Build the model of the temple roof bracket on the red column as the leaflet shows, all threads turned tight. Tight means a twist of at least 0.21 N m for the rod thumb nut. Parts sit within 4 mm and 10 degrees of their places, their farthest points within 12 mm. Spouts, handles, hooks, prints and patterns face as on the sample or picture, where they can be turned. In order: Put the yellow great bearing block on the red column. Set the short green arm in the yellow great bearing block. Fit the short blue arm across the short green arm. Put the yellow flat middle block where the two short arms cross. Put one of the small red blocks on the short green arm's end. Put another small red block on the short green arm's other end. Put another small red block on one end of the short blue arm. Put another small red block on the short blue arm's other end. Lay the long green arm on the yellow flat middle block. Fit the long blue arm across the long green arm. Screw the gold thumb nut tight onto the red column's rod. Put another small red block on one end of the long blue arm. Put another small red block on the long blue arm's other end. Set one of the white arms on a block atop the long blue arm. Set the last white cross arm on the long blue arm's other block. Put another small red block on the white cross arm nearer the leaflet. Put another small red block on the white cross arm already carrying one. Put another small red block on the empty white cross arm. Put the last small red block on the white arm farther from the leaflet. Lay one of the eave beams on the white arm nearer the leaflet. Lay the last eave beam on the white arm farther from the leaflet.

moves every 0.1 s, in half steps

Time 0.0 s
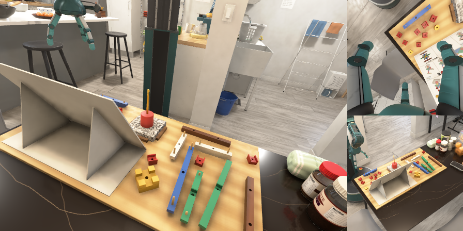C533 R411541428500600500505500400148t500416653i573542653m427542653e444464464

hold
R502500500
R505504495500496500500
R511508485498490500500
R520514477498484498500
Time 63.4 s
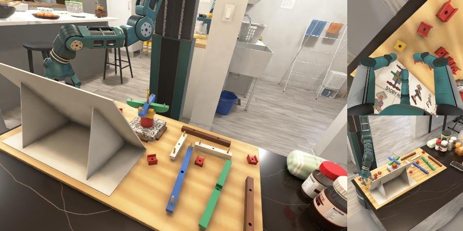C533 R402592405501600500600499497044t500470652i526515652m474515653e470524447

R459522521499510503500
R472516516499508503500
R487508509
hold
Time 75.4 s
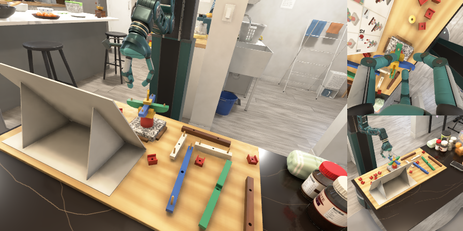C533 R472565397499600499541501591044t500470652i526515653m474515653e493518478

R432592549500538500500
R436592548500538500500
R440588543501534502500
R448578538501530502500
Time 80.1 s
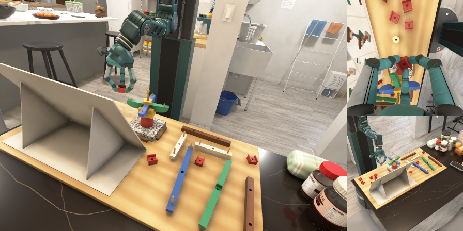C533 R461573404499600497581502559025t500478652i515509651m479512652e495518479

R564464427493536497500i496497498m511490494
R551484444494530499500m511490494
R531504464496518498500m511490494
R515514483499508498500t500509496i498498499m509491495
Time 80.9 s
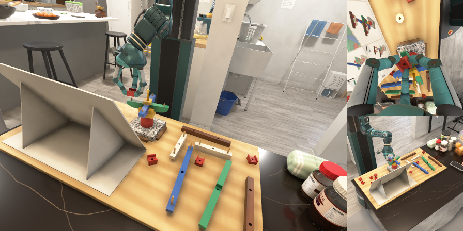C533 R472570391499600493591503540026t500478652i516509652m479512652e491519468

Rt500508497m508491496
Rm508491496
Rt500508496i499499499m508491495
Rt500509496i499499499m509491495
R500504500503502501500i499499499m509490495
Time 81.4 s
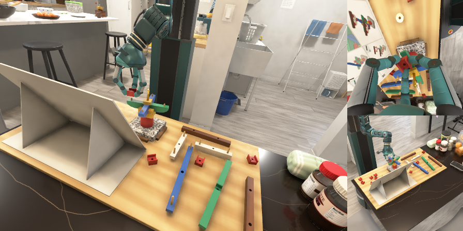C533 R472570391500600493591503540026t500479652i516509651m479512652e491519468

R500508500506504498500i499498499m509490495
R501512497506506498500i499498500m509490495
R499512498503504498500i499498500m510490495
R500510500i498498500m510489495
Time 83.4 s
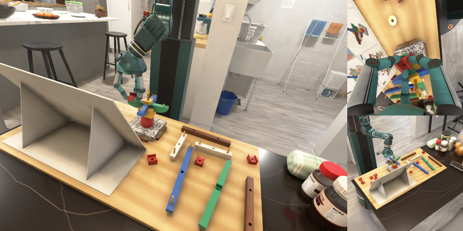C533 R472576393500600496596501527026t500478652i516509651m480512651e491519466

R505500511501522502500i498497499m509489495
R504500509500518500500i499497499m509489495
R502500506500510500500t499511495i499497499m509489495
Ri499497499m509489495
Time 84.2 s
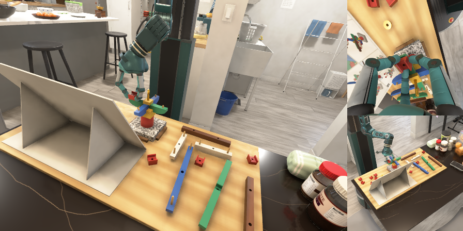C533 R473576395499600496599501515026t500478652i516509651m479512651e491519466

Ri501500500m499500500
Rt500499500i502501500m499501500
Rt500499500i503502500m498501500
Rt500498500
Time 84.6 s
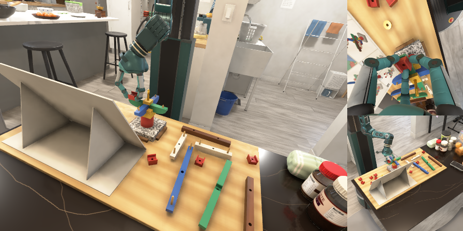C533 R473576395499600496599501515030t500476652i518510651m478513651e491519466

Rm498501500
hold
hold
hold
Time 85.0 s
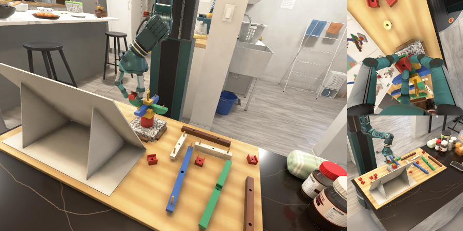C533 R473576395499600496599501515033t500474652i519511652m477514651e491519466

hold
R501500497502500499500
R501498497504500499500
R501496497507502500500m499501500
Ri503502500
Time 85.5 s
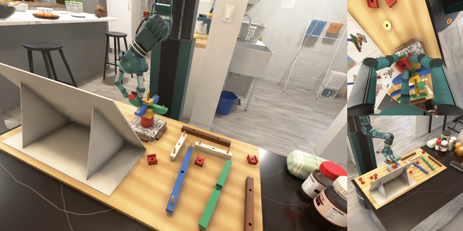C533 R473575395500600499599500515034t500474652i519511652m476514651e491519464

Rt500499500i504502500m501500500
R501498502502500499500i504502501m501499501
Rt500499500
Rm500500501
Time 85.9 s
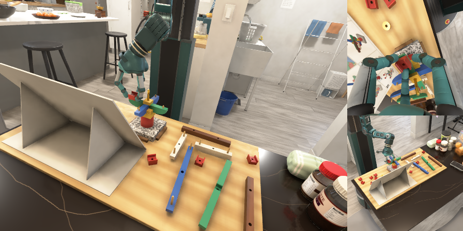C533 R473575395500600500599500514037t500473652i523513652m476514652e491519463

Rt500502500i498499500m501499500
Rt500504500i496498500m504498500
hold
Rt500504500i496498500m504498500
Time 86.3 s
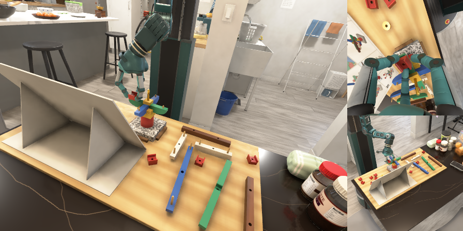C533 R473575395500600500599500514031t500476652i520512652m478512653e491519463

Rt500502500i497498499m503498499
Rt500505498i494496497m508496497
Rt500509496i490494495m512493494
hold
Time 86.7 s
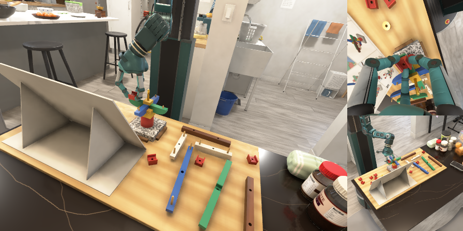C533 R473575395500600500599500514025t500478652i514508650m480512652e491519463

Rt500510496i492496496m513492494
Rt500507498i497498499m509495497
hold
Rm509494496
Rt500507497
R500502500498500501500
R502506503487502506500
R504510507476502511500
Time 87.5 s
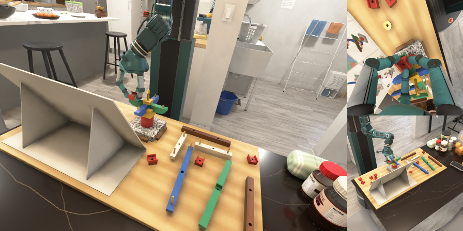C533 R473575395497600495599503513025t500477652i515509651m480512652e491519465

R504512507480502509500
R502514503t500509497i495497498m510494496
R502516499t500511496i494496497m511493495
R502520499m511493495
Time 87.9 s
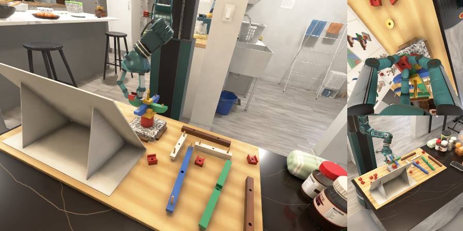C533 R473576395494599487599507512025t500477652i515508650m481511651e491519470

R501518502503502501500i493496497m510493496
Ri492496496m511493496
R501512502503500501500
R501508502
R501504502
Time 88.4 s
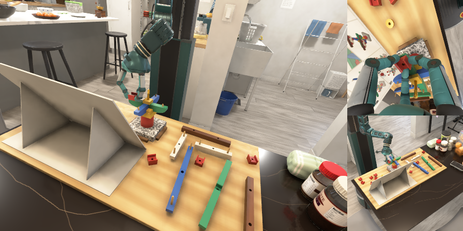C533 R473576395494599487599507512025t500477652i514508650m481511651e491519470

R501502502
hold
R501502502
hold
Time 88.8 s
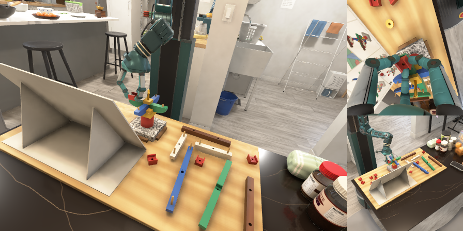C533 R473576395494599487599507512025t500477652i514508650m480511651e491519470

hold
Rt500508497i495497497m509495496
Rt500503499i498499499m503498499
Rt500499500i501500500m499500500
Rt500499500i501501500m499501500
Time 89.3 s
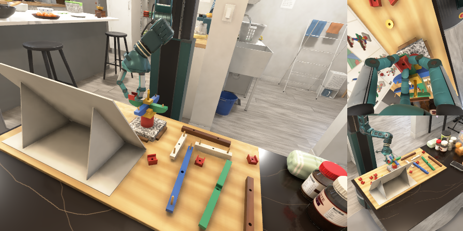C533 R473576395494599488599507512028t500475653i515509650m479512651e491519470

Rt500498500i502501500m498501500
Rt500498500i502501500m498501500
Rt500498499i502501500m497502500
Rm497502501
Rt500499500m497502501
hold
Rm497502502
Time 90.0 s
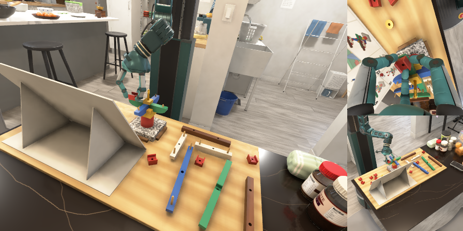C533 R473576395494599488599507512032t500472653i518510650m478513650e491519470

hold
Rm496502502
hold
R502500499t500498500i503502500m494503502
R502480499i506504501m492505502
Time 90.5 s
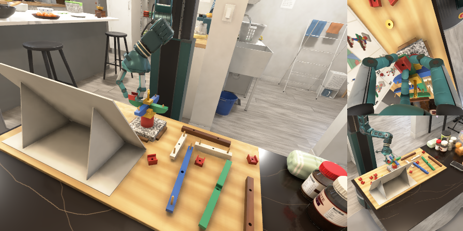C533 R473576395494599488599507512034t500472653i518511650m477513651e491519470

R499454498t500498500i507504502m491505503
R481430501502502499500m497502501
R458426506i503502501m502499500
R426462512505504497500m504498499
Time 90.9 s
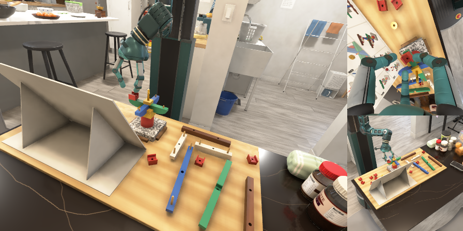C533 R470564396495599489599506511045t500470653i525514652m470517653e491519469

R400514517508506497500
R390554516508506497500
R392570515506504498500
R395574516506502498500
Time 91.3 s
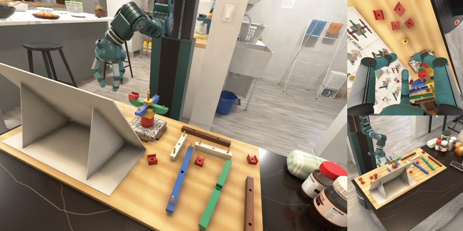C533 R449571399498600494600503508044t500470653i526515652m473515653e491519466

R396576517506500498500
R396574517504498499500
R400572517504496499500
R412562513504494499500
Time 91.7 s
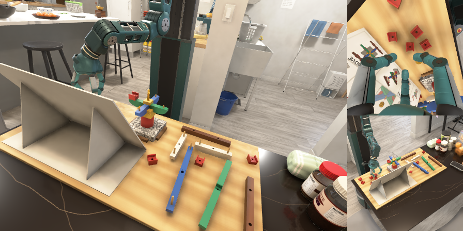C533 R428586403500600498600501509044t500470653i526515652m473515653e485518458

R430552511504494499500
R451538507
R469526504501498502500
R485512503
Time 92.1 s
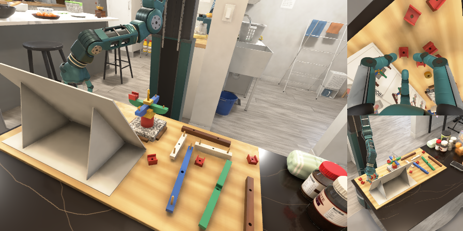C533 R417594404501600500599499512044t500470653i526515652m473515653e478517452

R494504502
hold
hold
R502516499500496500500
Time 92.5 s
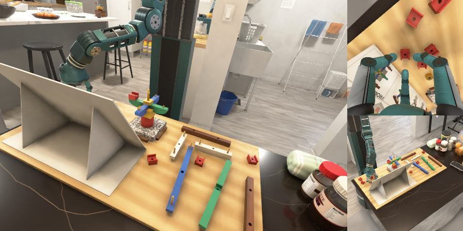C533 R416595404500600500599500512044t500470653i526515652m473515653e477517452

R501532497
R499538498500496500500
R499534498
R501528502
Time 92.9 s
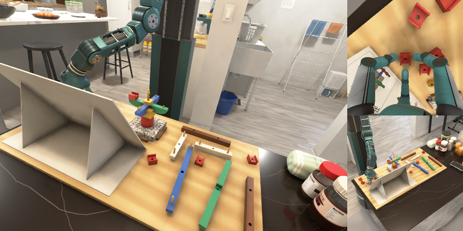C533 R416602404500600500599500515044t500470653i526515652m473515653e475516450

R501520502
R500514500
R500510500
hold
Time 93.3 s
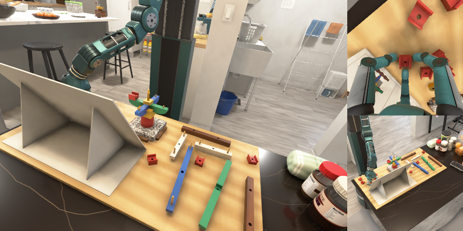C533 R416605404500600500599500515044t500470653i526515652m473515653e474516449

hold
R500500500
hold
Rt500503500i498499500m503498500
Rt500505500i496498500m508496500
Rt500505500m505497500
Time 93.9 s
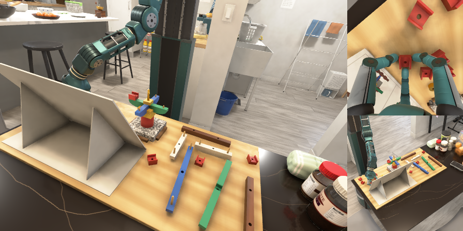C533 R416605404500600500599500515036t500474653i523513652m478513653e474515448

Rt500505500i496498500m505497500
Rt500505500i496498500m504498500
Ri496498500
Rt500503498i497498498m504498498
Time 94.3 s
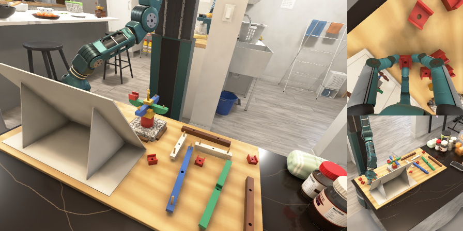C533 R416605404500600500599500515029t500477653i521512653m482510653e474515448

Rt500507496i490495495m509495495
Rt500511495i486492493m512493493
Rt500510496i488493494m510494495
Rt500508497i490494496m506497498
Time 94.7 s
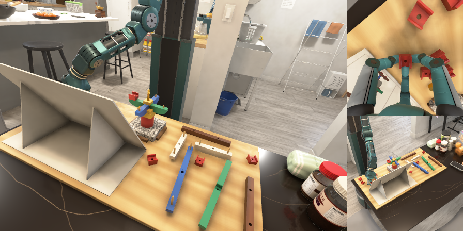C533 R416605404500600500599500515023t500478652i520512652m488507649e474515448

Ri489493495m501499500
Ri489493495
R500498500t500509497i489493495m502499499
R502484499
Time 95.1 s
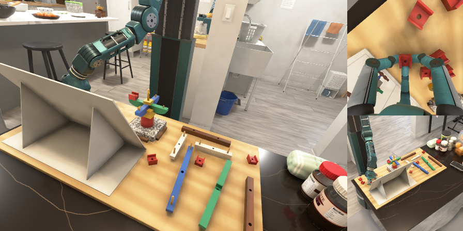C533 R416605404500600500599500515023t500478652i520512652m487508650e474516448

R507468493i490492495
R526450470501494502500i490492495
R548438446501490502500i490492495
R569434431501488502500t500509496i489492495
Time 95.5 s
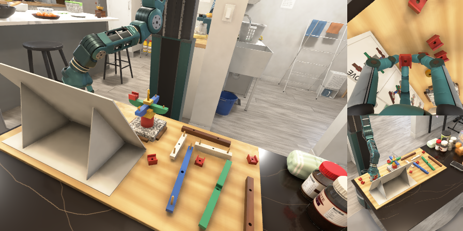C533 R423594397499600500598501519023t500478652i520512652m487508650e478517450

R581434428501486502500t500510495i488491493m504498498
R589436432503486501500t500511495i487490493m505497498
R594438439503486501500t500512494i486489492m506497497
R599440447501486502500i486488492m506497497
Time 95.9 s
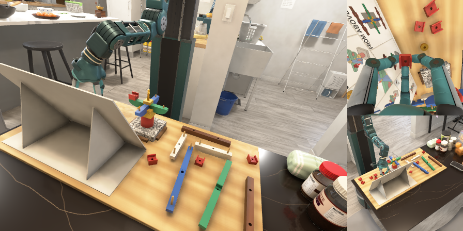C533 R441581384497600502596503529023t500479652i520511651m487507650e483517449

R605440455501486502500i486488492m506497497
R607440466503486501500i486488492
R609440472503486501500t501512495i486488492
R613442481503486501500t501512495i486487492
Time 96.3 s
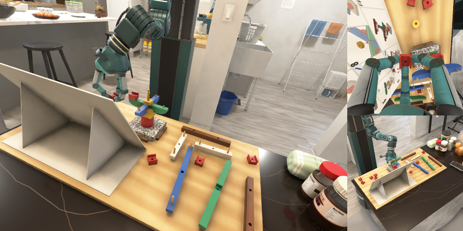C533 R463569377495600503592504538023t500479652i520511651m487507650e488517448

R616446489503484501500t501512495i486487492
R618452500503484501500i486487492m505497498
R619458508503482501500t501513494i486487491
R621472517503480501500t501513494i485487491m505498498
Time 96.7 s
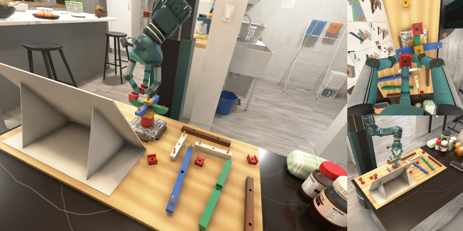C533 R487559378493600503587505549023t500479652i520511651m487507650e494517448

R616490521503480501500t501513494i486487491m505498498
R582524517503486501500t501512495i487487492m505498498
R548552511502490499500t501512495i487487492m504498498
R518560505t501513494i487487492
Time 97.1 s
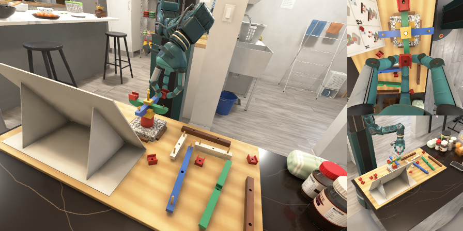C533 R503565381492600504582505557023t500479652i520511651m487507650e497517449

R506548501t501509496i491489495m499501501
R497526499t501510495i489488493m500501500
R498510501t501510496i490489494m499501501
Rt501510496i489488494
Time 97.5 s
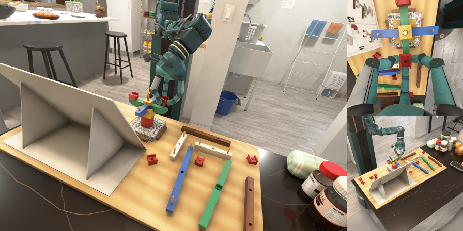C533 R502570381492600504582504557024t500478652i520511651m486508651e497517450

Rt501510496i489488494m501500500
Ri488489494m508496496
R499500498i488489493m508495495
Ri489488493m503498497
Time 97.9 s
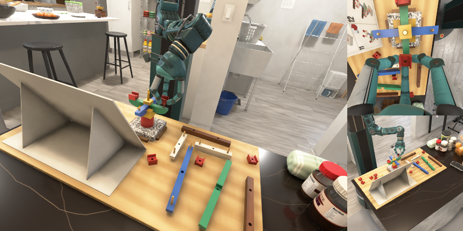C533 R502570381492600504582504557023t500478652i520511651m487507650e497517450

Rt501511495i489488493m502499498
Rt501510496i490489494m501499499
R501506502500498500500t501510496i490489494
R502510503498496501500t501510496i490489494
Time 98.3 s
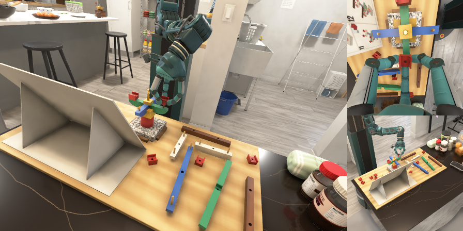C533 R503571381492600504581504558023t500478652i520511651m486508650e497517450

R501512504t501510496i490489494
R499510503t501510496i490489494
R500510500t501510496i490489494
R502510499t501510496i489489494m503498499
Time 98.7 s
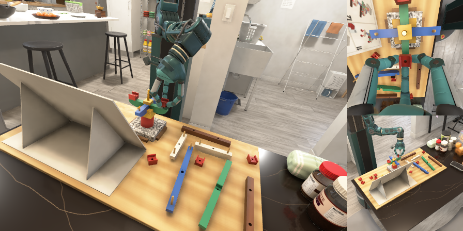C533 R503573382492600503581505559023t500478652i520511651m486508650e497518451

R502510499501500504500t501511496i489488494
R503512498503500508500t501511495i489488493
R504514499503500508500t501511495i488488493
R503516501504500507500t501511495i488488493
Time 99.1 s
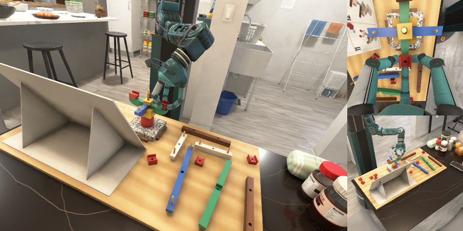C533 R503575381487599504580508559023t500478652i520511651m487508650e498517450

R500518500t501512495i487487492m505497497
R500518500501500502500t501513495i487486492m506496497
R500514500t501512495i487487492
Rt501512495i487487493
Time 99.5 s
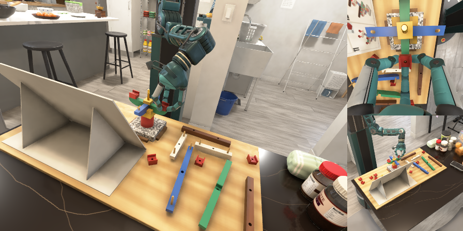C533 R503577381486599505580509559022t500479652i519511651m488507649e499517448

R497502502499500496500t501512495i488487493
R497496502498500494500t501512495i488487493m505497498
R495494503497498492500t501512495i488487493
R496492505497496492500i488486492
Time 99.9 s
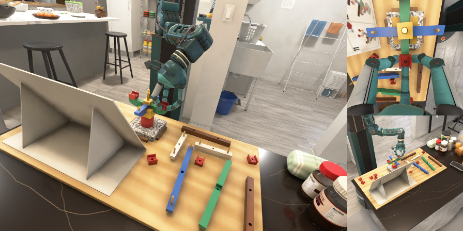C533 R503576381489599504580506560022t500478652i519511651m487507650e498517450

R498494504498498494500t501513494i487486492
Rt501511496i490488494m502499499
Rt501508497i492490496m500500499
Rt501509497i491489495
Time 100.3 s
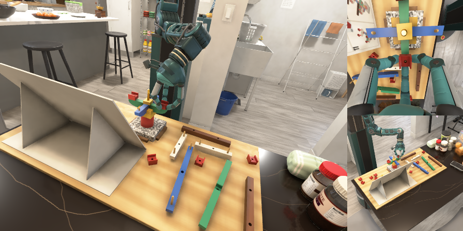C533 R503575382491600503580505560023t500478652i520511651m487508650e497518452

Rt501508497i493492496m501499500
Rt500503499i497497499m501500500
Rt500499500i500500499
Rt500499500i501500500m499501500
Rt500498500i501501500m498501500
Rt500498500i502501500m497502500
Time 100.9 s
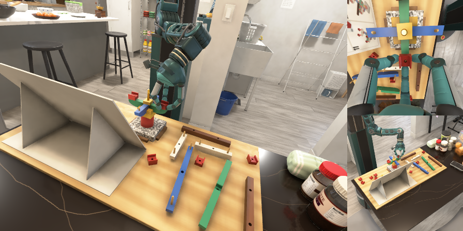C533 R503575382491600503580505560028t500476652i522513652m485508650e497518452

Rt500497499
hold
Rt500499500m495503501
Rt500499501m494503502
Ri500500501m494503502
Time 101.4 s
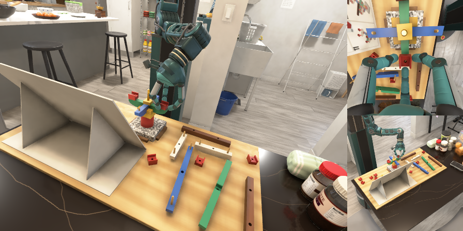C533 R503575382491600503580505560034t500473652i523513652m480511651e497518452

hold
Ri501500501
Rm499501500
hold
R500496500t500498500i502501500m497502500
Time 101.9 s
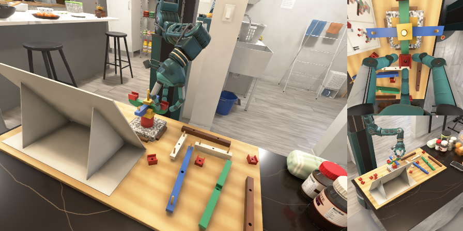C533 R503575382491600503580505560038t500473653i524514653m477514652e497518452

R500476500t500497500i503502500
R498450501
R492420503500502500500i501501500
R481406508499508498500
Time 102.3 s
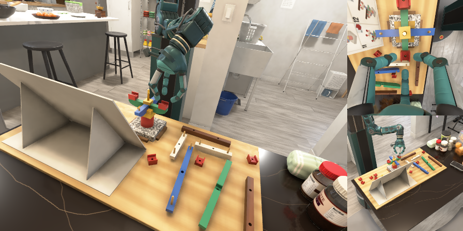C533 R502563382492600503580505559044t500470653i526515653m474515652e497518452

R448424523497522499500
R412456541497538499500
R391494550497548499500
R388520552496552498500
